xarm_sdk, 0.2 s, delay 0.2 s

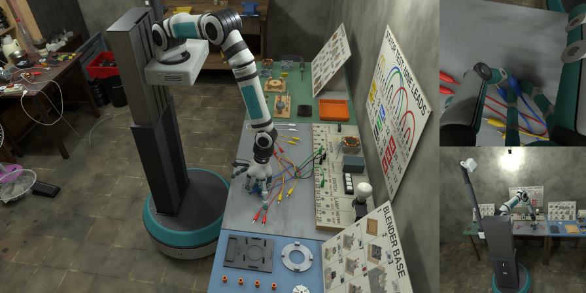R 453 -366 17, -15 -16 -98, 68 70 -22, 21, tips 0 -18 146, 103 -34 137, 11 15 145, -11 14 146, -103 -33 137. Base. Camera 557 -1238 1017, -19 73 -66, 98 20 -7
arm.set_servo_cartesian([453.2, -366.2, 16.8, -167.3, 0.3, 135.5])
arm.set_gripper_position(113)
arm.move_thumb(0.0, -18.1, 145.5)
arm.move_index(103.2, -33.6, 137.3)
arm.move_middle(11.5, 15.3, 145.4)
arm.move_ring(-11.5, 14.4, 145.7)
arm.move_little(-102.5, -33.0, 137.4)
base.move(0.0, 0.0, 0.0)

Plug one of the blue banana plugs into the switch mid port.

arm.set_servo_cartesian([454.3, -364.2, 18.4, -152.5, 0.1, 135.6])
arm.set_gripper_position(105)
arm.move_thumb(0.0, -16.6, 144.8)
arm.move_index(106.2, -34.0, 134.7)
arm.move_middle(11.0, 14.8, 145.4)
arm.move_ring(-9.4, 14.1, 144.9)
arm.move_little(-101.0, -32.8, 138.1)
base.move(0.1, 0.1, 0.0)
